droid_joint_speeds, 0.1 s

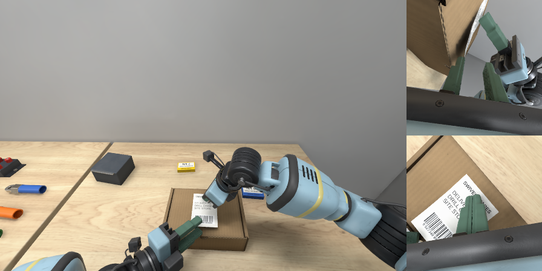R joints 85 26 -69 105 -119 76 12, 510 -14 96, 25 41 -88, 85 -52 0, 0. L joints 69 46 -89 134 -28 -41 0, 406 16 113, 66 -72 -19, 27 -1 96, 30. Torso joints 439. Base. Camera 184 0 550, 83 0 -55, 0 -100 0

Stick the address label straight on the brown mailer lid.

[0.04, 0.00, 0.02, 0.09, 0.02, 0.07, 0.07, 0.96, -0.07, 0.68, 0.15, 0.33, -0.07, 0.34, 0.16, 0.45, 0.000, 0.000, 0.000, 0.00]
